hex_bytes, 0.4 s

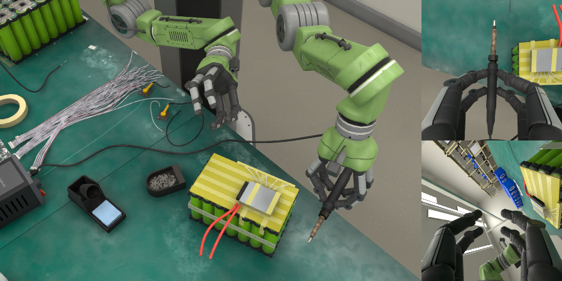R 9 634 572, -8 -2 -100, 59 80 -6, 32, tips 18 -24 147, 18 24 147, -18 24 147, -18 -25 146. L 233 681 413, -1 97 -23, -83 11 54, 13, tips 19 15 145, 18 -13 144, -18 -14 145, -18 15 145. Camera 879, 0 78 62, 100 0 0

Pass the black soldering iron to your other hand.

66A80E90597553B6C5BD88008008008008008008008008008008008009E5A4D4738827B3AA8FFF800800800800800800800800800800800800
